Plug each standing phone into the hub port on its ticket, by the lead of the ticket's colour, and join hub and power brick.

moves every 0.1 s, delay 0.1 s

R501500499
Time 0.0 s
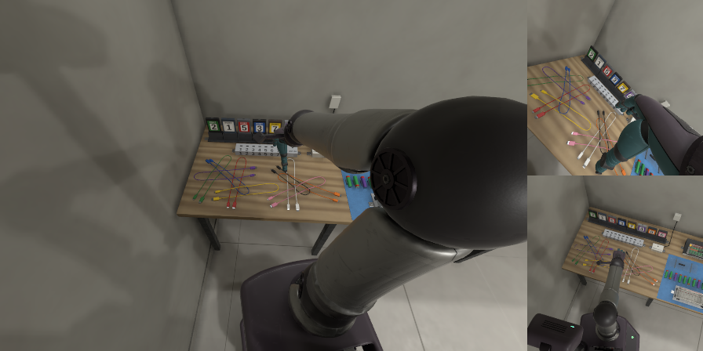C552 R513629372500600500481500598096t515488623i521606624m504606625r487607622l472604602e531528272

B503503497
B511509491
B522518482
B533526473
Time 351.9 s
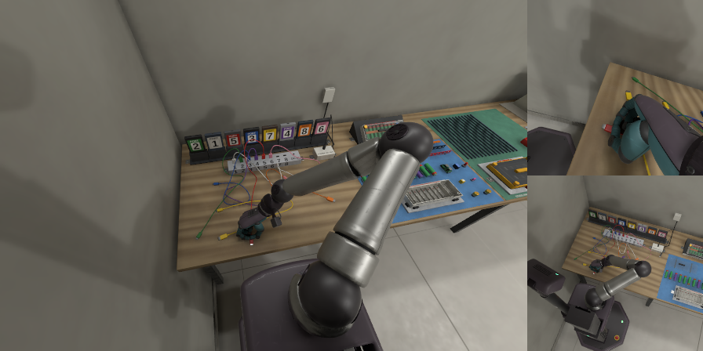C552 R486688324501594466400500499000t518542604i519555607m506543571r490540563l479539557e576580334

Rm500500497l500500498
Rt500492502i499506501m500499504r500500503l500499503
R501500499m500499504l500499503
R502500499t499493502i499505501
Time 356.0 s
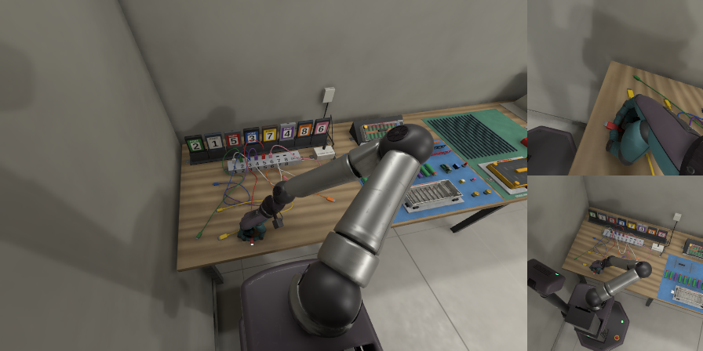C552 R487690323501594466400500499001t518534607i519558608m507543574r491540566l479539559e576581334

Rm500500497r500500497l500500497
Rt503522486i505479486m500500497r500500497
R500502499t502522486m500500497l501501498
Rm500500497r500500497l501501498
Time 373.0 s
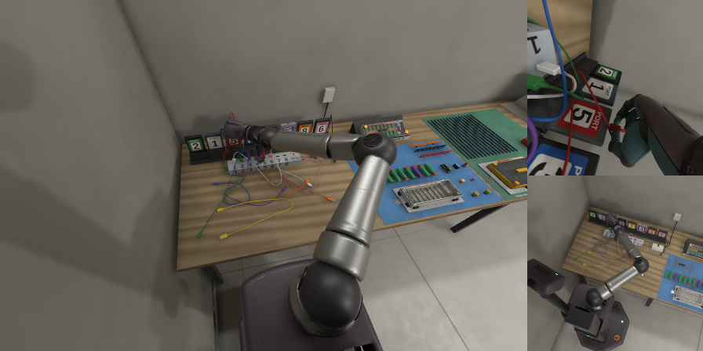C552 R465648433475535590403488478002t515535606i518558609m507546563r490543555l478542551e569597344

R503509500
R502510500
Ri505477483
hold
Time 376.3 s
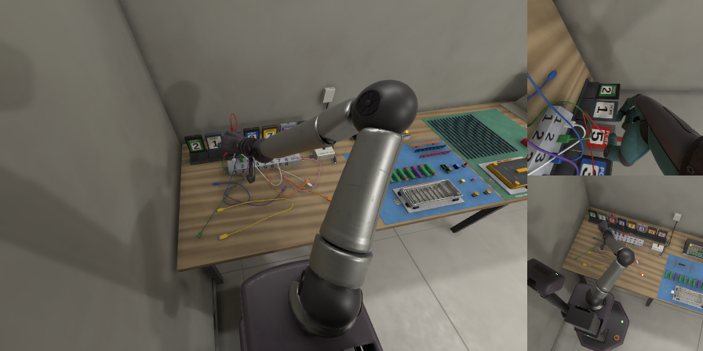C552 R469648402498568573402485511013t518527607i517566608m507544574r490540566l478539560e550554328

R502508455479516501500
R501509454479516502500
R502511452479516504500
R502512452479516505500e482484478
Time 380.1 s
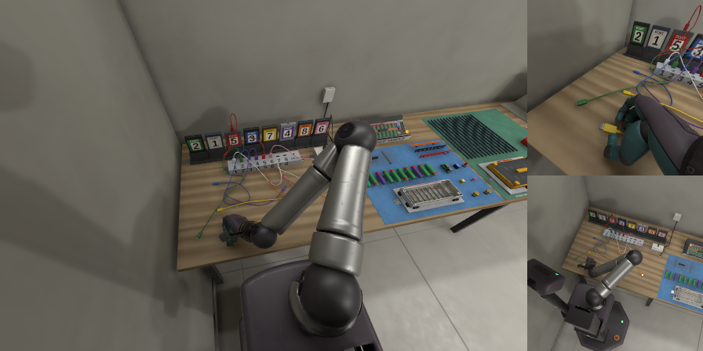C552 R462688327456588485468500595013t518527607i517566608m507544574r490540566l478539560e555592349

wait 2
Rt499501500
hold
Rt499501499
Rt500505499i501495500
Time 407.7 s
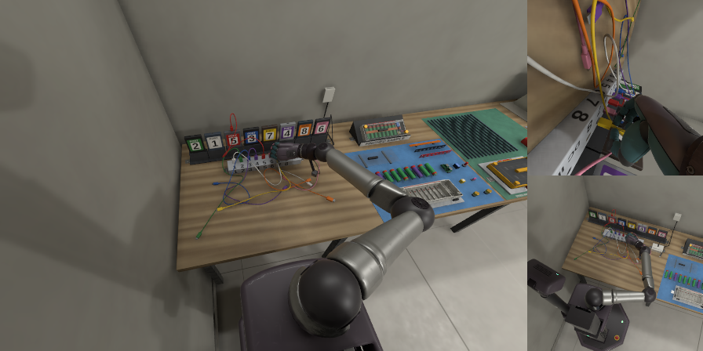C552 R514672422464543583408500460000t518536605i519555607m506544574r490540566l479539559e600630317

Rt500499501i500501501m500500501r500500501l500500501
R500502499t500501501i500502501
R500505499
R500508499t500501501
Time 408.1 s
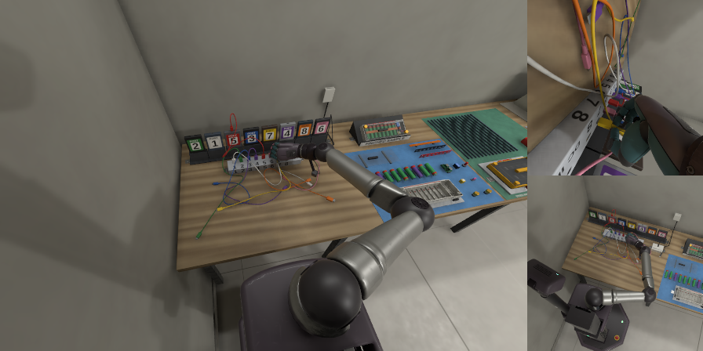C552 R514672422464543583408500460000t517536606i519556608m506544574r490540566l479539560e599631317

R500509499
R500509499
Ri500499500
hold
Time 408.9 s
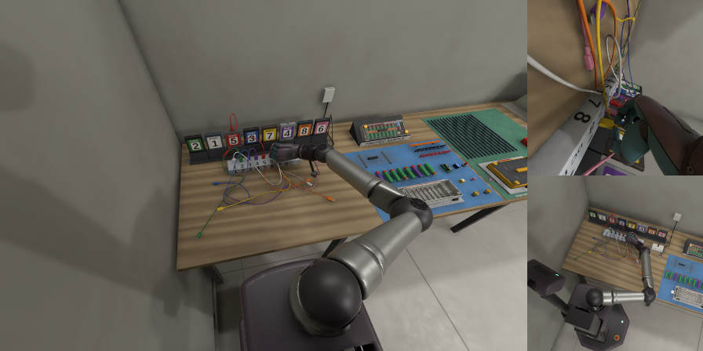C552 R514673423464543583408500460000t517538606i518558608m506544574r490540566l479539560e599631317

hold
Ri500497499
R501507499i500498499
R503507499t501503499i501496498m500500499r500500499l500500499
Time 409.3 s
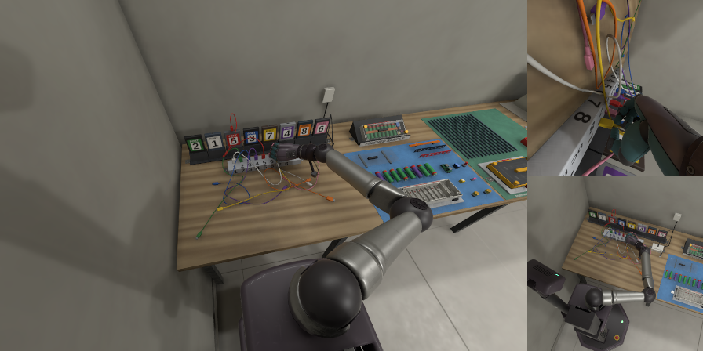C552 R514673423464543583408500460000t517537606i518557608m506544574r490540566l479539560e599631317

Rt501506497i501494497m500500497r500500497l501500497
R504508500t501507496i501492496
R504508500m500500497r500500497l501500497
Rt502504499m500500497r500500497l501500497
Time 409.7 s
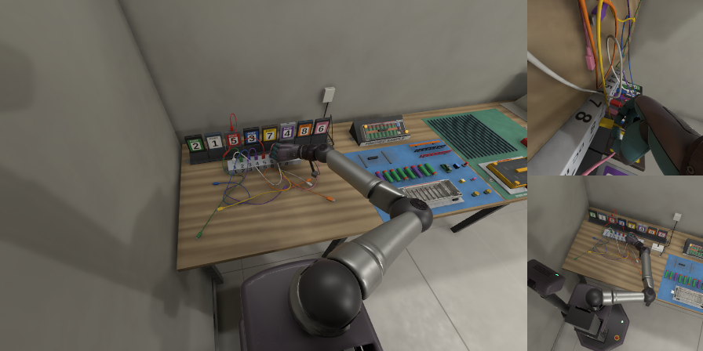C552 R514673423464543583408500460000t516540604i519556607m506544571r490540563l479539557e599632317

Ri501494497m500500497r500500497
Rt502503499i501495498m500500497r500500497l500500498
Rt502501500m500500497r500500497l500500498
Rt501500500i500497499m500500497r500501498
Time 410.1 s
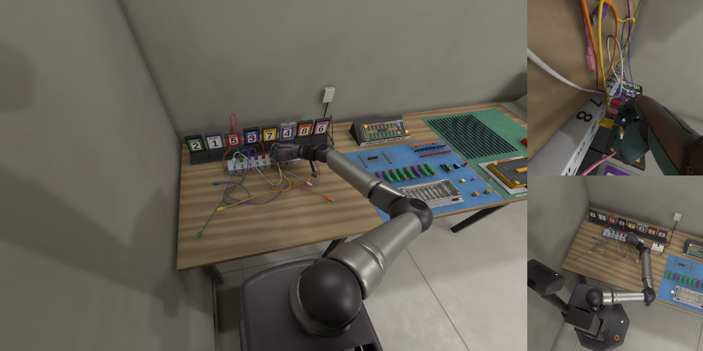C552 R515673423464543583408500460000t517541605i519557607m506544568r490540560l479539555e599632317

Rl500501499
R502505499t501497501i500500499m500500501r500501501l500500501
R502504499t501491502i499505500m500500506r500499503l501499502
R502502499t501488502i499509500r499500506l500499505
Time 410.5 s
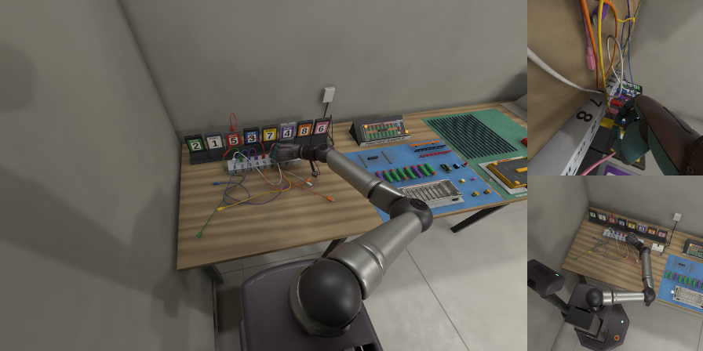C552 R515673423464543583408500460000t517540605i518557608m507544566r491541559l479540553e599632317

R501501499t500490502i499508500m500500503r499500504
R499500498t500495500i499507500m500500502r500500502
Rm500500504r500500502l500500502
R500497497i500501500r500500502
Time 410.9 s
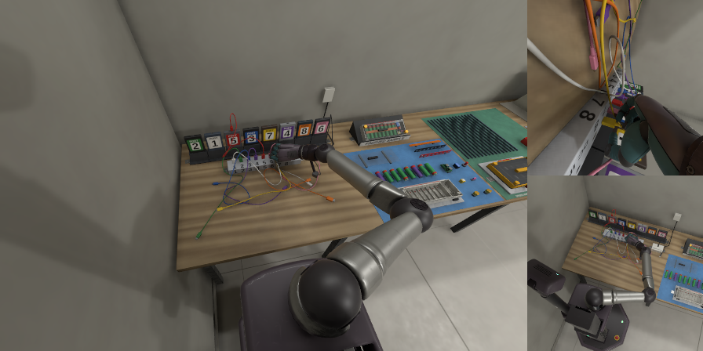C552 R515674422464544583408500460012t517528607i517567607m507544572r490540564l479539558e599631316

R501497496i500499500
R503494492r500500501
R505490488
R507483482
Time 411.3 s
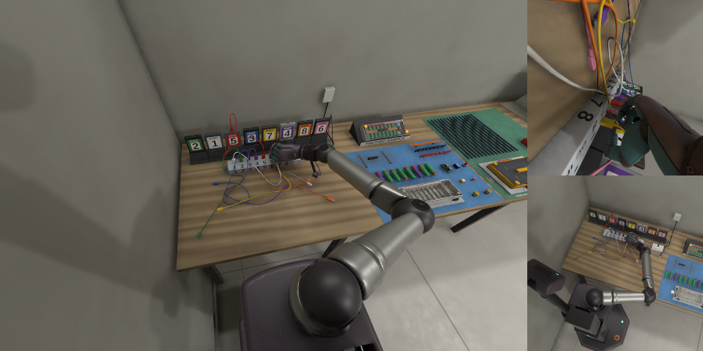C552 R516673421464544583408500460013t517528606i517567607m507544575r490540566l478539560e601631315

R510476478499499500500
R512471475497498499500
R514469474494497497500
R515472475490496495500
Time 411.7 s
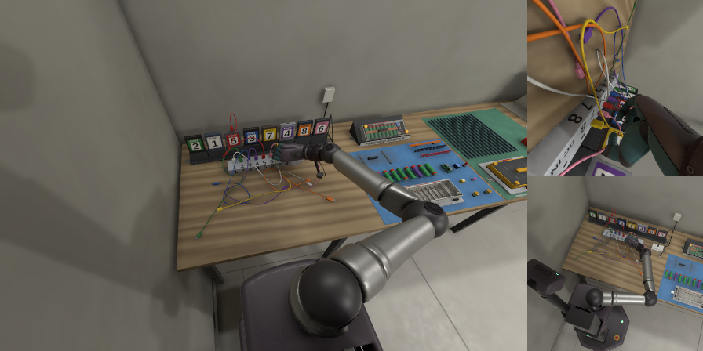C552 R519666415464545582409500459013t517528606i517567607m507544575r490540566l478539560e605623309

R516475477487495493500
R517480479483493491500
R518483480481492489500
R520486480480491488500
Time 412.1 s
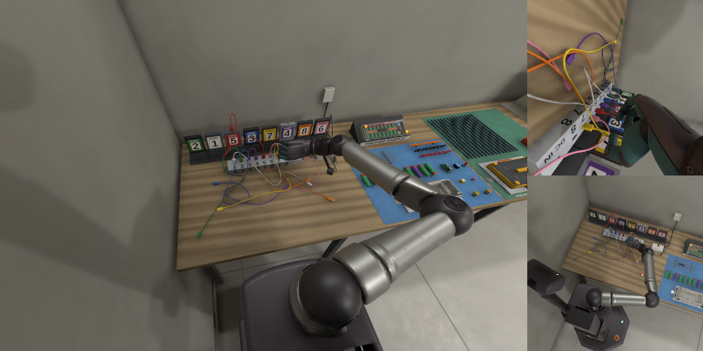C552 R524659407463559572411500454013t517528606i517567607m507544575r490540566l478539560e606608308

R521487479479491487500
R522489479479491487500
R523491478479491486500
R524494477480491486500
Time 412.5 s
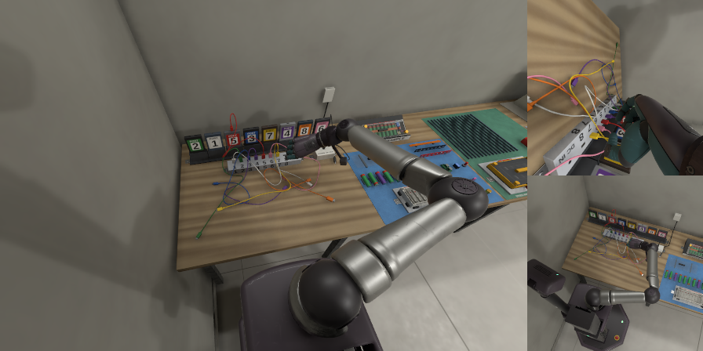C552 R530656401465575556415501447013t517528606i517567607m507544575r490540566l478539560e603598310

R524496475480491485500
R525499475481491485500
R525501475481491484500
R525504475481491484500
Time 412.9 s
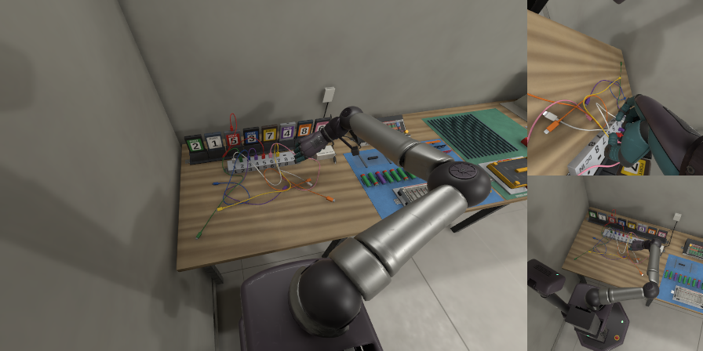C552 R537656393473590535421500438013t517528606i517567607m507544575r490540566l478539560e599589314

R524506475482491483500
R524509475482491483500
R523511476483491482500
R522515477483491482500
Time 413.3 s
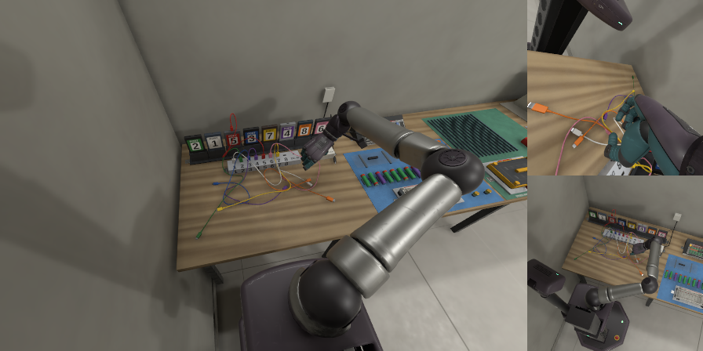C552 R546658384487598514428500431013t517528606i517567607m507544575r490540566l478539560e594584318

R521518477484491481500
R520522479484491481500
R519525480484491481500
R517529481485491480500
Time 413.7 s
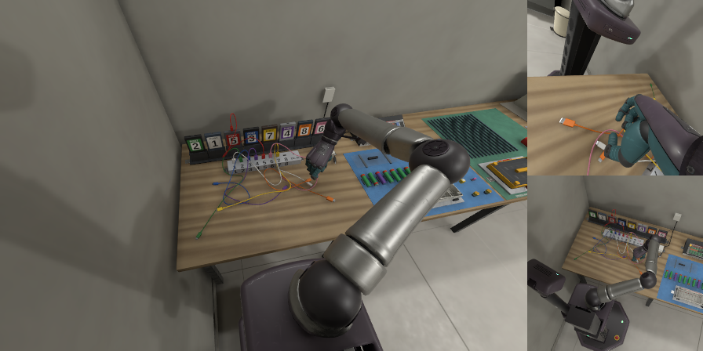C552 R554664376508599493436500423013t517528606i517567607m507544575r490540566l478539560e587583325

R515532483486491480500e482517525
R513532485487492481500e482518524
R511529488489493483500e483519522
R508523491491495487500
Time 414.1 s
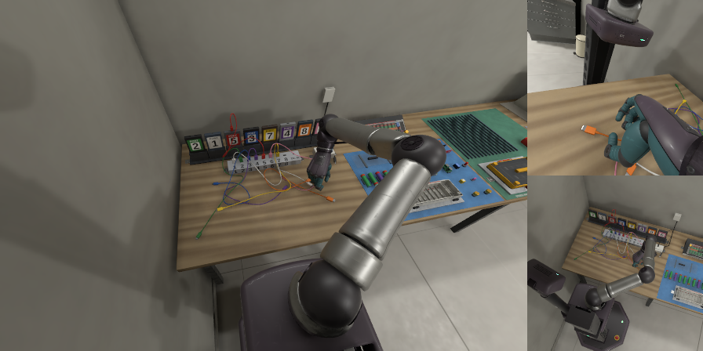C552 R559673371527594481442500418013t517528606i517567607m507544575r490540566l478539560e583587331

R505517494494496491500
R503510496
hold
hold
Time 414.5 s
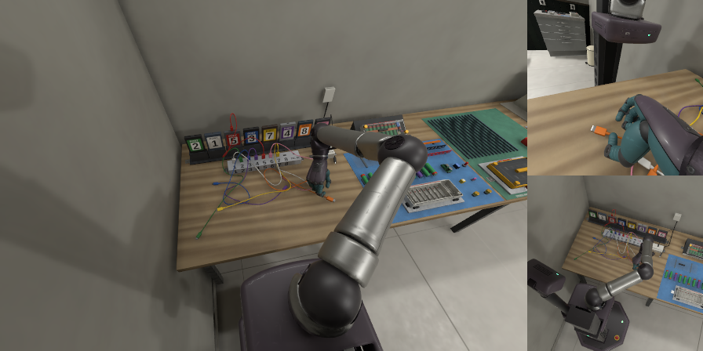C552 R562679368539589475446500416013t517528606i517567607m507544575r490540566l478539560e579591335

R500500499500499499500
hold
hold
R502504497500501500500
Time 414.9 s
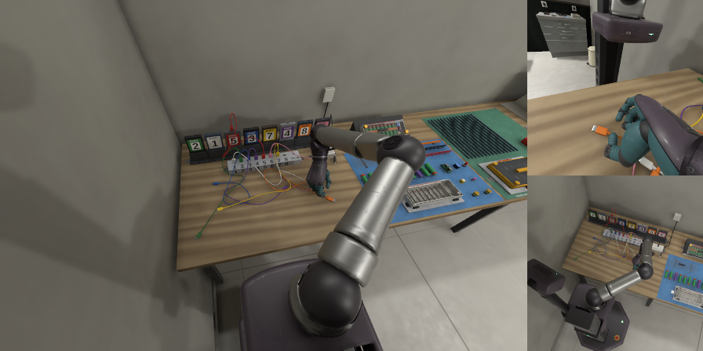C552 R562679368540588475447500415013t517528606i517567607m507544575r490540566l478539560e579591336

R505508495
R509515492500502500500
R511520491501502500500
R510521492
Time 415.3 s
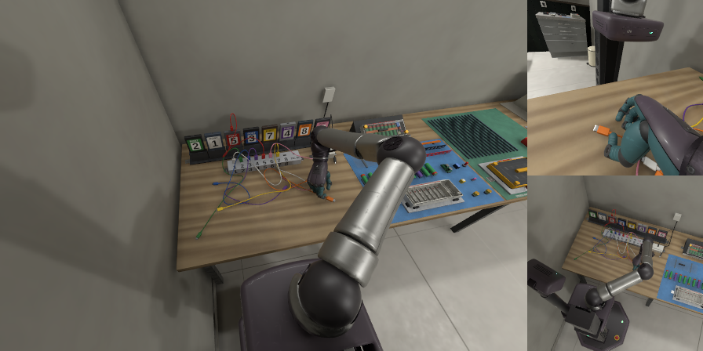C552 R563682367540588474446500416013t517528606i517567607m507544575r490540566l478539560e580592335

R507519494
R503515496
R501511498
R500506499
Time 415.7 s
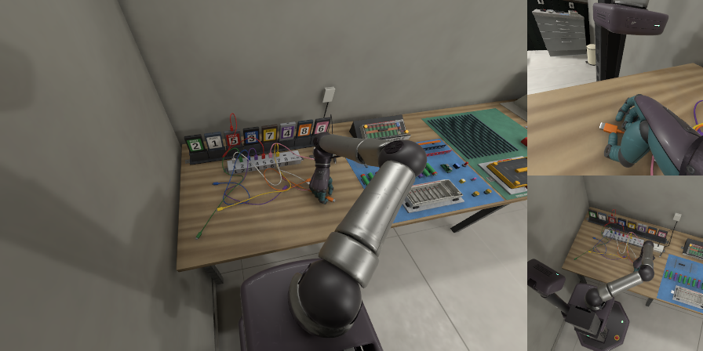C552 R566688365539588474445500416013t517528606i517567607m507544575r490540566l478539560e581595335

hold
hold
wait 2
Rt500504500i501495500
R500501499
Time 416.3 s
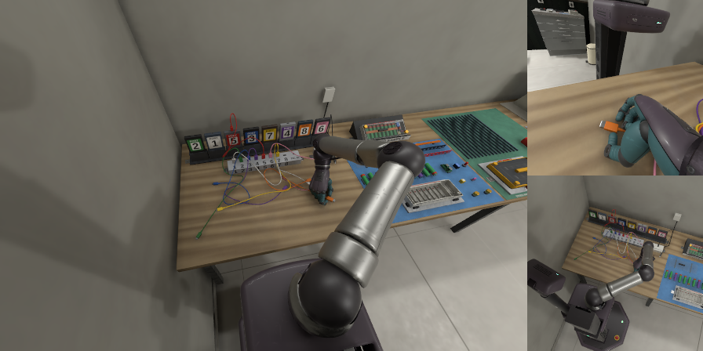C552 R566689365540588474445500416013t518528606i517567607m507544575r490540566l478539560e581596335

Rt500504500i500495500
R500502499i500495500
hold
Rt500499500i500500501
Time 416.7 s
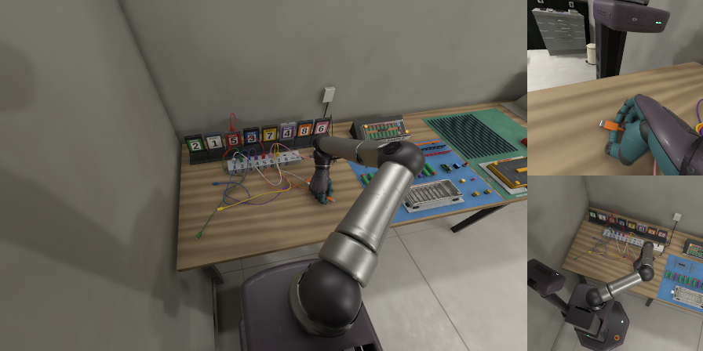C552 R566690365540588475445500416006t518532606i518560607m507544575r490540566l478539560e581596335

Rt500506497i501494497m500500498r500500499l501501499
Rt501515492i503486492m500500497r500500497l501500497
Rt502520489i504481488m500500497l501500497
Rm500500497r500500497l501500497
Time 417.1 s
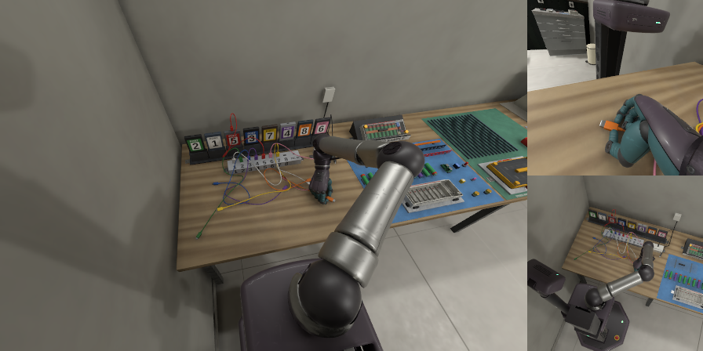C552 R566690366539588474445500416004t518533605i519560607m507544572r490540564l479539558e581596336

Rt502521488i504479487m500500497r500500497l501500497
Rm500500497r500500497
Rm500500497r500500497l500500498
hold
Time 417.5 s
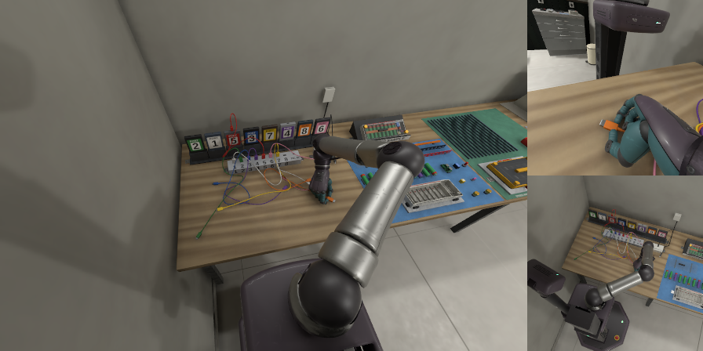C552 R566690365539588474445500416004t519533606i518560607m507544568r490540560l479539554e581596336

Rt501521486m500500497r500501497l500501498
R500499499
Rm500500497
R500497499r499501499l500501499
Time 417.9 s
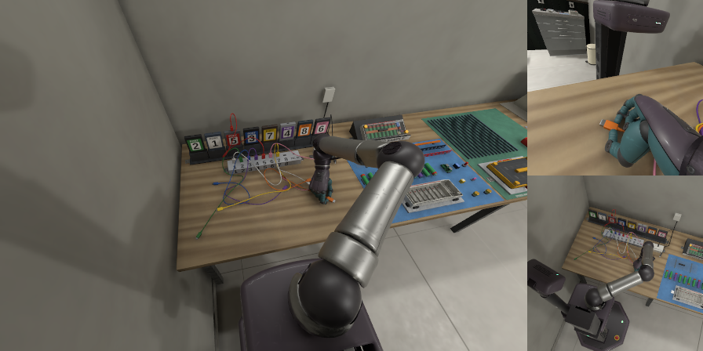C552 R566689365539588474445500416004t519533606i518560608m507544565r490540557l479540552e581596336

R499491500501501501500
R498484502503501502500t501519488i505480487m500501498r500501499l500501499
R496476505506502504500t500515491i504484490r500501499l500501499
R493472509509504506500t499511494i502488493m500501498r500501498l500501499
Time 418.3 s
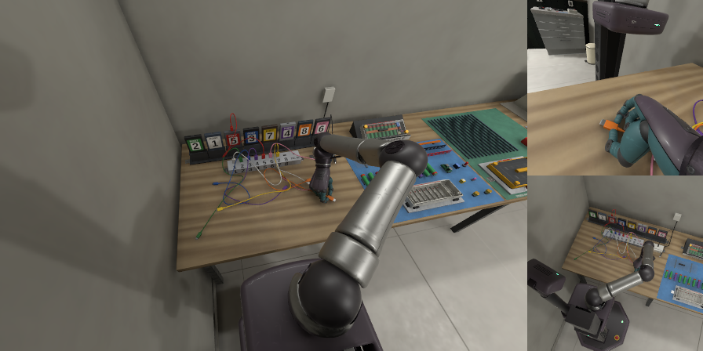C552 R565686366538590476444501417004t519533607i518560608m507545562r490542556l478541551e582593334

R491470513513505509500t499509495i502489494r500501499
R488470517516507511500r500502499
R486472519519507512500m500500501
R484474521520508513500
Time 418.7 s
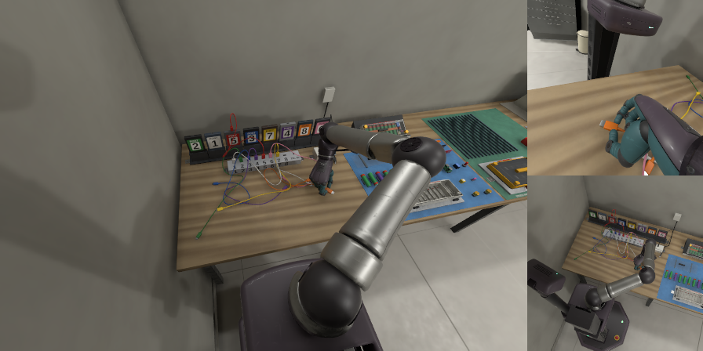C552 R562677372527596489439508421005t518533606i518560608m507545561r490543555l478542550e586585328

R483478522521508513500e518488475
R482480522521508514500
R482484522521508514500r499500501
R481485522521508514500
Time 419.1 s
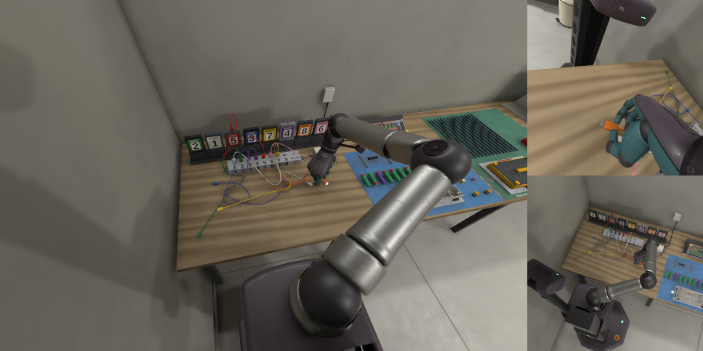C552 R557672379515599506432515428005t518533606i518560608m507545562r490544555l478542550e589582322

R481488523521508514500
R480490523521508514500t500510494i502488493
R479493523520509514500
R479494523520509514500
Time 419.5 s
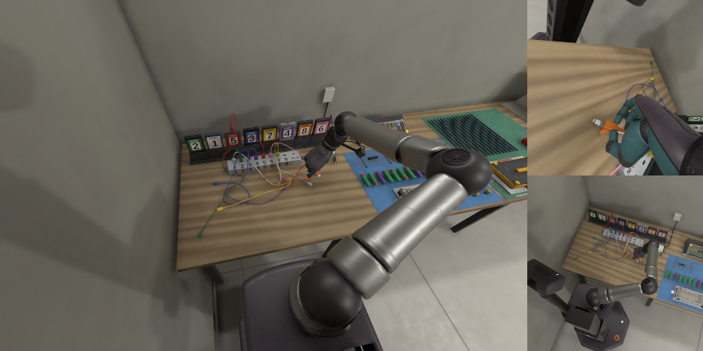C552 R550668387502596528423520439005t518533606i518560608m507545562r489543556l478542550e594582315

R479495523520508514500t500510495i502489494
R478497523521508514500t500509495
R479498523521508514500t500510495i502488493
R478499523521508514500t500509495i502489493
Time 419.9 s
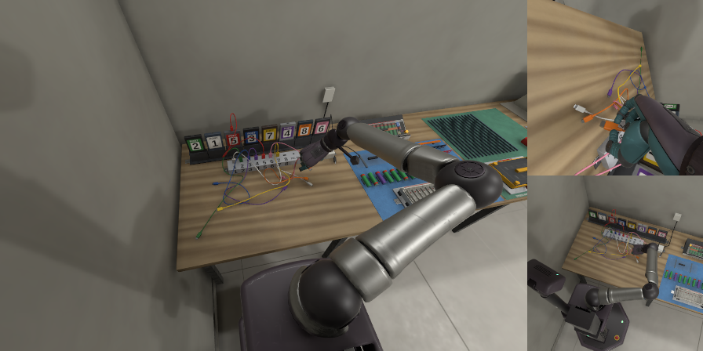C552 R543667397491586551414520452005t518533606i518560608m507545562r489543556l478542550e601587309

R478500523521508514500t501512494i503487492
R478501523521508514500t500514493i503485491
R478501523521507514500t501516491i503483489
R477502523521507514500t502520489i502481488
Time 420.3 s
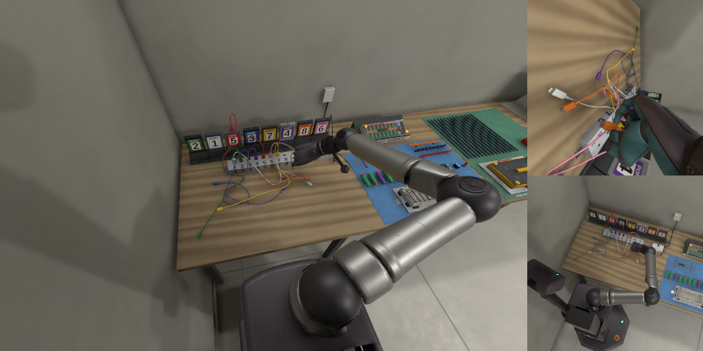C552 R536666405485571569408516464004t518533606i520559608m507545562r489543556l478542550e605597307

R477503524521507514500t502519489
R477504524520507513500t502515492i502485491m500500499r500500499
R479506524517506511500t501513493i502486492
R481509524514505508500t501512494i503487493
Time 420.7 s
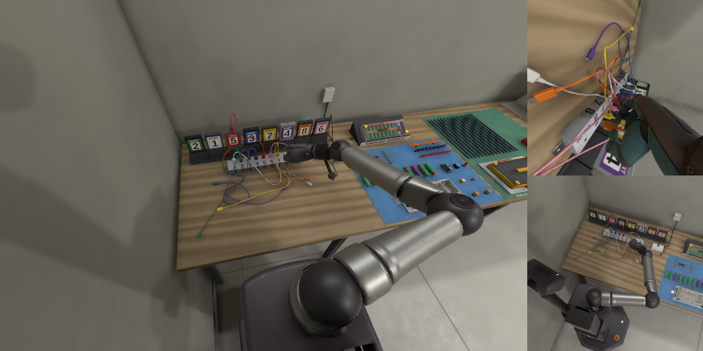C552 R529667413482554582405510472004t518533606i518559609m507545562r489543556l478542550e607609306

R483510524510504505500
R485511521506502503500t501511494m500500501
R489509517i500488493
R493507511
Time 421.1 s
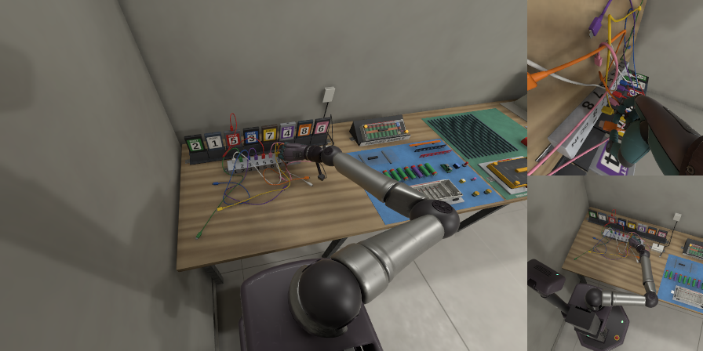C552 R525670421482544588403508477004t518533606i522559609m507545562r490543555l478542550e605622309

R496504507
hold
hold
hold
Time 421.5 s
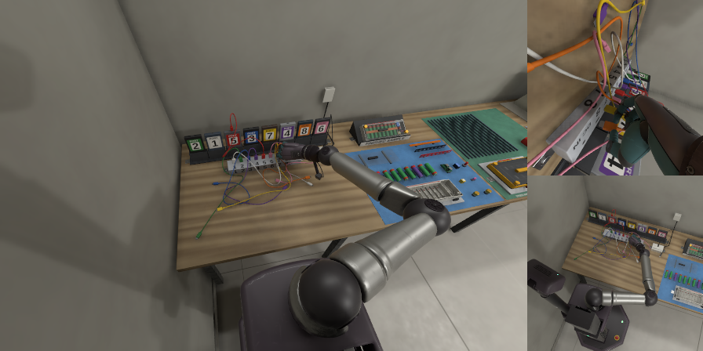C552 R523671423482544588403507477004t518533606i521559609m507545562r490543555l478542550e604625312

hold
hold
hold
hold
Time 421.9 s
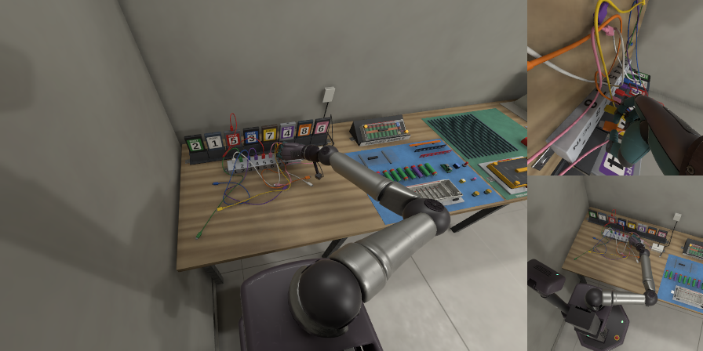C552 R523671423482544588403507477004t518533606i521559609m507545562r490543555l478542550e603625312

hold
hold
hold
hold
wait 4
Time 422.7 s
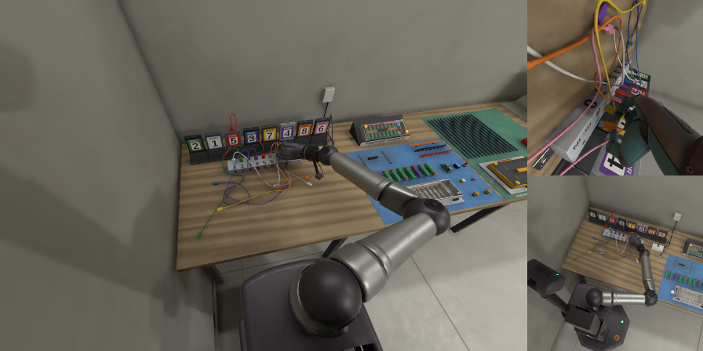C552 R523671423482544588403507477004t518533606i521559609m507545562r490543555l478542550e603625312

hold
hold
hold
hold
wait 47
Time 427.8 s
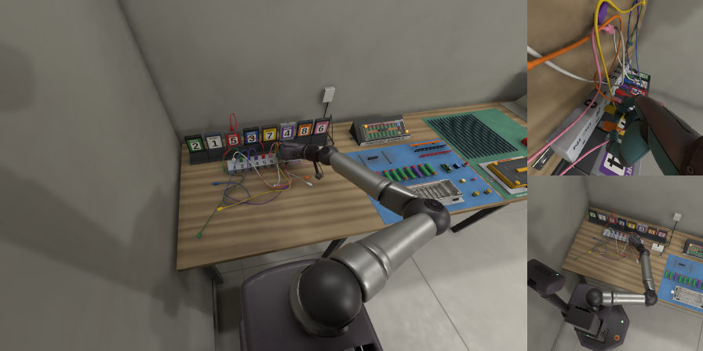C552 R523671423482544588403507477004t518533606i521559609m507545562r490543555l478542550e603625312

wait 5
R500500498500500503500
R500500498499500507500
R501501498498499512500
R502501498497499515500
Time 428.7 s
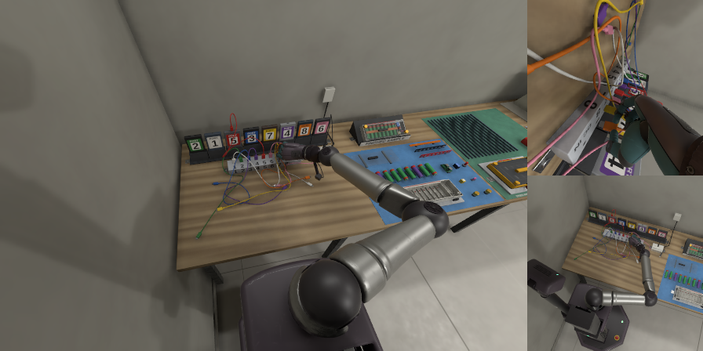C552 R523672423481543588403503477004t518533606i521559609m507545562r490543555l478542550e604627311

R502503498498499513500
R501504498499499510500
R500504498499499506500
R499504498
